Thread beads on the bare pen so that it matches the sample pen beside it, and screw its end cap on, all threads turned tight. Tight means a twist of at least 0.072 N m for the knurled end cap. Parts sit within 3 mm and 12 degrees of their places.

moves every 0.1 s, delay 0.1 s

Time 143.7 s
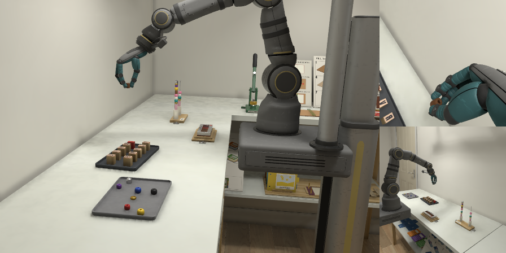C513 R452540558501600499401501488004t513530605i521548606m505547605e552471558

R485500574501511501500
R489500576501511501500
R495500576500511500500
R500500576500511500500
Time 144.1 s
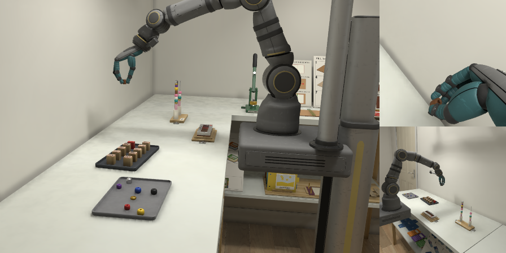C513 R447540581500600500400500500004t513530605i521548606m505547605e545474562

R506501576500511500500
R510501576501511500500
R515501575501511500500
R519500573500511500500
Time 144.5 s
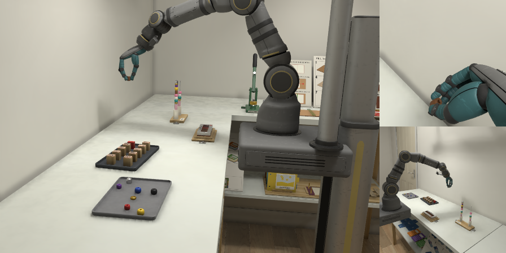C513 R449541605501600499401501512004t513530605i521548606m505547605e541476568

R524500572500511500500
R528500571500511500500
R532500569501510500500
R535500567501510500500
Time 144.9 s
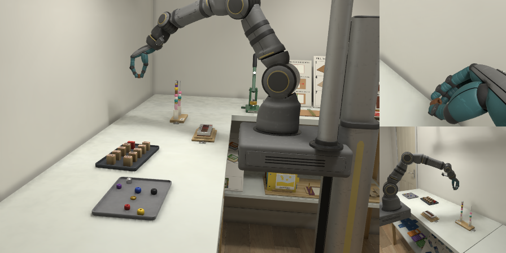C513 R456541628501600499403501524004t513530605i521548606m505547605e540479575

R537500566500510500500
R539500565500510500500
R540500565500510500500
R540500565501510500500
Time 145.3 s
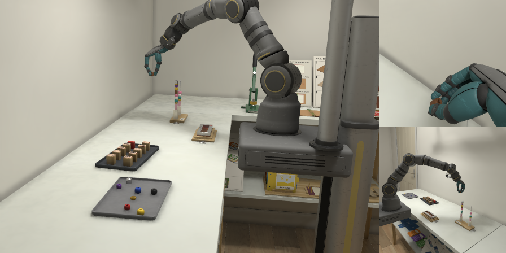C513 R468541649501600499406501534004t513530605i521548606m505547605e540482583

R540500565501510500500
R539500564501510500500t500505499
R539500564500509500500
R538501561500509500500
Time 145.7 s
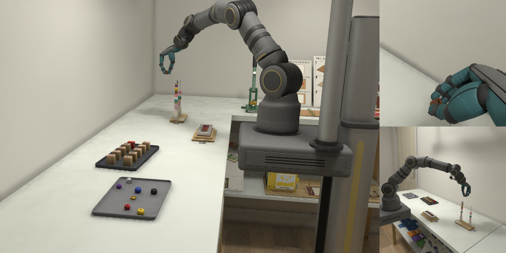C513 R480541670501600499410501544004t513530605i521548606m505547605e541488593

R532505551500508500500
R524509537501506500500
R514509522
hold
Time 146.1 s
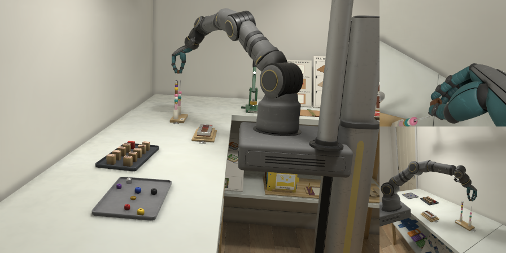C513 R490543686501600499414501551004t513530605i521548606m505547605e543496603

R502502504
hold
hold
hold
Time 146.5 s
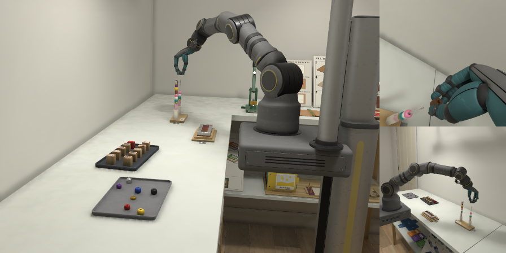C513 R491544687501600500414501552004t513530605i521548606m505547605e543497603

hold
hold
R499500499
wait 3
R500507498
R500514497
R500517497
R500516499
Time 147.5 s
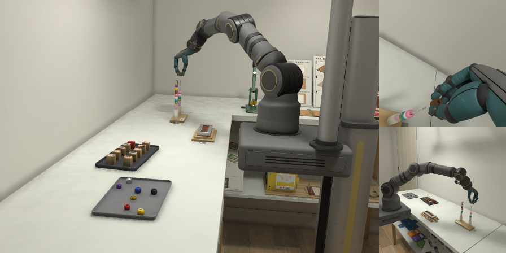C513 R491546687500600500414500552004t513530605i521548606m505547605e543496602

R500515500
R500516500
R500521500
R499526500e495506501
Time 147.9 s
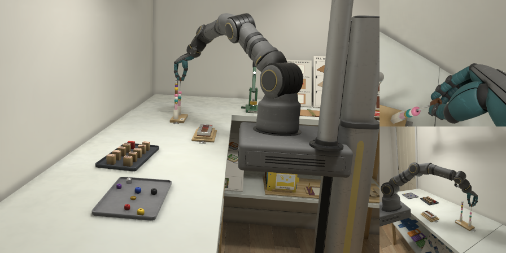C513 R491551687501600500414501552004t513530605i521548606m505547605e542496603

R500528500
R500525500
R500517499
hold
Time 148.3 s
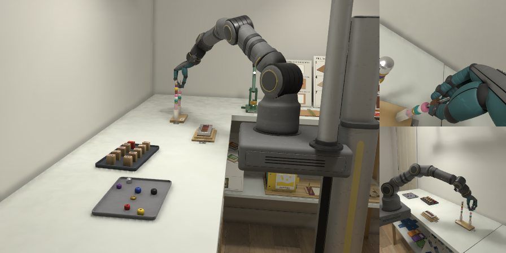C513 R491560687500600500414501552004t513531605i521548606m505547605e541498603

hold
hold
hold
hold
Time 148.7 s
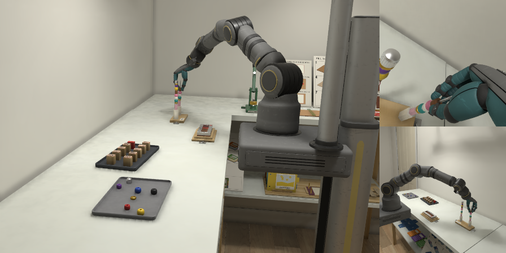C513 R491561687500600500414500552004t513531605i521548606m505548605e541498603

Rt501502499i499498499m500499500
Rt500499500i500499500m500499500
Ri500501500m500501500
Rt500498500i500502500m500502500
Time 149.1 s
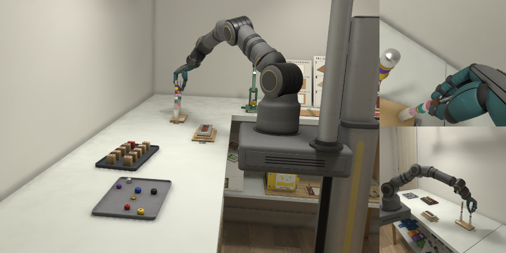C513 R491561687500600500414501552006t513530605i521549606m505548606e541498603

Rt500498500i500502500m500503500
Rt500497500i500503500m500503500
Rt500494500i499505500m500506500
Rt500496500i499504500m500504500
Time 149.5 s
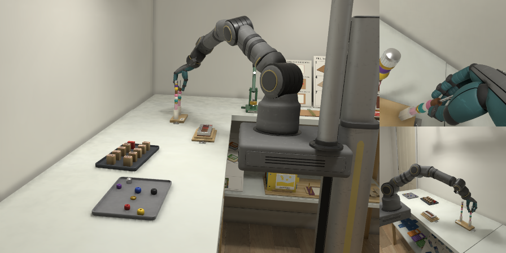C513 R491561687501600500414501552011t513528605i521552606m505551606e541498603

Ri499502500
Ri500500499
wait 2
R500493500
R500481500
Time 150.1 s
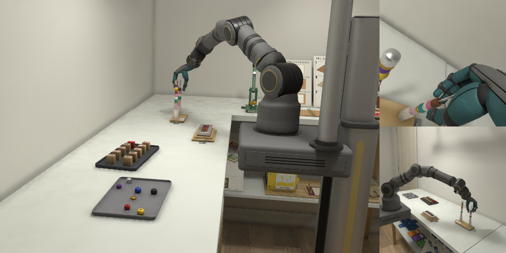C513 R491561687501600500414501552017t513524605i520555605m506555606e541498603

R498465496t500499499i500501500m500501499
R494450489
R486449474t500499500m500501500
R476464455499499500500
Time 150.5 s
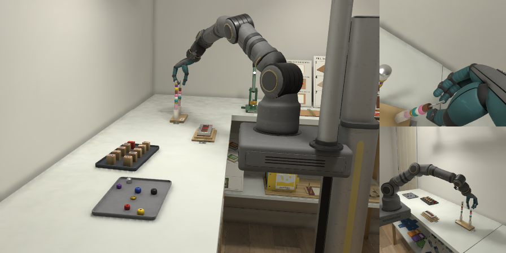C513 R490548684500600500414500552019t513524604i520555605m506555605e542494600

R468481438499498500500
R464492429
R463497425500497500500
R462499424
